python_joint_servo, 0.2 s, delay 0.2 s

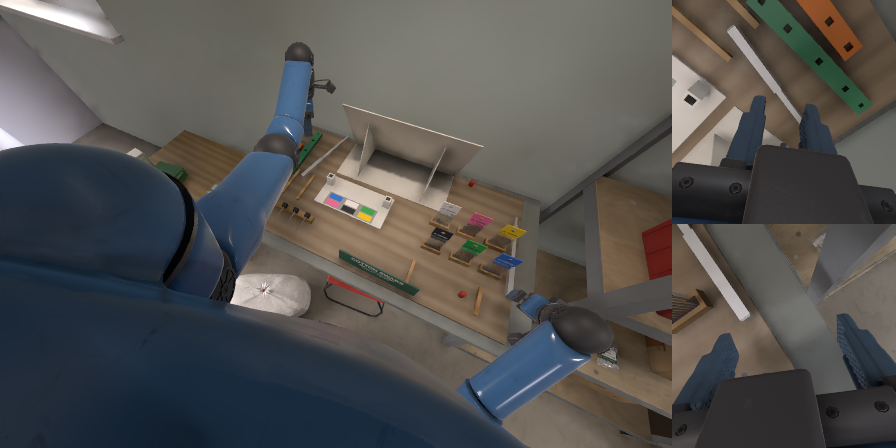R joints 23 -6 134 0 -99 0, 429 -363 849, 44 -19 -88, -39 -92 0, 94. L joints 21 62 45 0 -107 104, 691 447 943, 0 0 -100, 83 56 0, 34. Torso joints 582. Base. Head 27 59. Camera 91 31 1493, 46 23 -86, 45 -89 0
right.servo_j([0.400, -0.106, 2.332, -0.002, -1.731, 0.002])
right.gripper.move(0.094)
left.servo_j([0.361, 1.087, 0.778, -0.001, -1.866, 1.807])
left.gripper.move(0.034)
torso.move(0.582)
base.move(0.000, 0.000, 0.000)
head.move(0.469, 1.030)

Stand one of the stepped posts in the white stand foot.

left.servo_j([0.345, 1.051, 0.778, -0.001, -1.833, 2.127])
